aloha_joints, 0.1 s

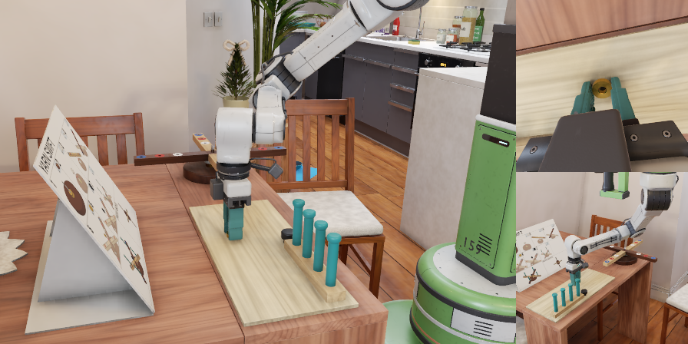R joints 55 53 -114 114 47 -87 71, 731 51 23, 0 0 -100, -5 -100 0, 27. Torso joints 466. Base. Camera 1037 975 485, -34 -88 -32, -93 36 2
[0.963, 0.926, -1.991, 1.984, 0.819, -1.515, 1.237, 0.28, 0.466, 0.000, 0.000, 0.000]

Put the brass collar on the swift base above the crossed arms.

[0.983, 0.994, -1.974, 2.066, 0.878, -1.542, 1.185, 0.20, 0.466, 0.000, 0.000, 0.000]
